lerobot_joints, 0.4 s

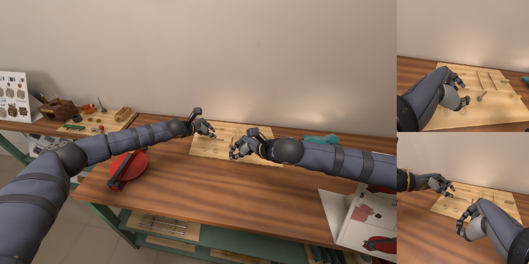R joints 83 61 -95 123 42 -46 103, 526 -134 117, 9 56 -82, 99 -17 0, 6, tips 15 31 124, 16 60 126, 7 45 63, -10 42 56, -22 42 51. L joints 77 23 -90 80 51 -27 97, 662 -70 110, 2 -77 -64, -100 -4 1, 13, tips 15 -27 124, 15 -66 125, 6 -44 74, -10 -40 66, -21 -39 60. Torso joints 699. Base. Head 0 40. Camera 135 0 560, 76 0 -65, 0 -100 0
{"right_j1.pos": 82.6, "right_j2.pos": 60.7, "right_j3.pos": -95.5, "right_j4.pos": 123.2, "right_j5.pos": 42.5, "right_j6.pos": -45.9, "right_j7.pos": 102.8, "right_grip.pos": 6, "right_thumb_x.pos": 15.4, "right_thumb_y.pos": 31.3, "right_thumb_z.pos": 124.2, "right_index_x.pos": 16.0, "right_index_y.pos": 59.9, "right_index_z.pos": 125.6, "right_middle_x.pos": 6.6, "right_middle_y.pos": 44.9, "right_middle_z.pos": 62.6, "right_ring_x.pos": -9.6, "right_ring_y.pos": 42.0, "right_ring_z.pos": 56.1, "right_little_x.pos": -21.9, "right_little_y.pos": 41.7, "right_little_z.pos": 50.9, "left_j1.pos": 76.7, "left_j2.pos": 23.0, "left_j3.pos": -90.3, "left_j4.pos": 80.4, "left_j5.pos": 50.7, "left_j6.pos": -27.2, "left_j7.pos": 96.7, "left_grip.pos": 13, "left_thumb_x.pos": 15.0, "left_thumb_y.pos": -27.1, "left_thumb_z.pos": 124.2, "left_index_x.pos": 15.2, "left_index_y.pos": -66.0, "left_index_z.pos": 125.0, "left_middle_x.pos": 6.3, "left_middle_y.pos": -43.7, "left_middle_z.pos": 74.3, "left_ring_x.pos": -9.6, "left_ring_y.pos": -40.3, "left_ring_z.pos": 65.8, "left_little_x.pos": -20.9, "left_little_y.pos": -39.4, "left_little_z.pos": 59.7, "t1.pos": 699.5, "forward.pos": 0.0, "left.pos": 0.0, "turn_left.pos": 0.0, "pan.pos": 0.0, "tilt.pos": 40.2}

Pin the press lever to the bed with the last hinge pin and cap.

{"right_j1.pos": 82.7, "right_j2.pos": 60.8, "right_j3.pos": -95.5, "right_j4.pos": 123.0, "right_j5.pos": 42.6, "right_j6.pos": -45.8, "right_j7.pos": 102.6, "right_grip.pos": 0, "right_thumb_x.pos": 16.7, "right_thumb_y.pos": 42.8, "right_thumb_z.pos": 120.7, "right_index_x.pos": 17.4, "right_index_y.pos": 48.4, "right_index_z.pos": 121.8, "right_middle_x.pos": 6.5, "right_middle_y.pos": 44.9, "right_middle_z.pos": 62.5, "right_ring_x.pos": -9.8, "right_ring_y.pos": 41.8, "right_ring_z.pos": 56.3, "right_little_x.pos": -21.4, "right_little_y.pos": 41.4, "right_little_z.pos": 51.3, "left_j1.pos": 72.3, "left_j2.pos": 16.3, "left_j3.pos": -88.8, "left_j4.pos": 74.0, "left_j5.pos": 44.2, "left_j6.pos": -26.9, "left_j7.pos": 98.6, "left_grip.pos": 13, "left_thumb_x.pos": 15.6, "left_thumb_y.pos": -27.1, "left_thumb_z.pos": 124.1, "left_index_x.pos": 15.1, "left_index_y.pos": -66.3, "left_index_z.pos": 125.0, "left_middle_x.pos": 6.1, "left_middle_y.pos": -43.5, "left_middle_z.pos": 73.4, "left_ring_x.pos": -9.7, "left_ring_y.pos": -40.4, "left_ring_z.pos": 65.3, "left_little_x.pos": -20.6, "left_little_y.pos": -39.4, "left_little_z.pos": 59.8, "t1.pos": 699.5, "forward.pos": 0.0, "left.pos": 0.0, "turn_left.pos": 0.0, "pan.pos": -0.1, "tilt.pos": 40.2}
